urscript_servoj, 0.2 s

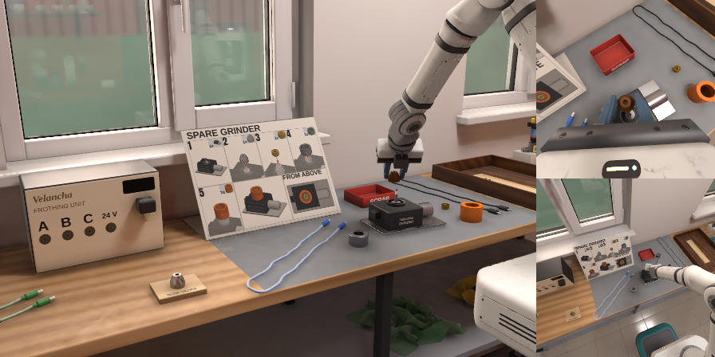R joints -3 31 113 -83 20 -70, 661 -45 141, 52 -31 -79, -51 -86 0, 31. Torso joints 487. Base. Camera -434 893 525, 86 -44 -27, -46 -89 -2
servoj([-0.0499, 0.5497, 1.9785, -1.4435, 0.3445, -1.2180])
rq_move(183)
set_torso([0.487])
set_base([0.000, 0.000, 0.0000])

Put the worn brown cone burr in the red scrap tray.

servoj([-0.0284, 0.6186, 1.8486, -1.3157, 0.3577, -1.3621])
rq_move(207)
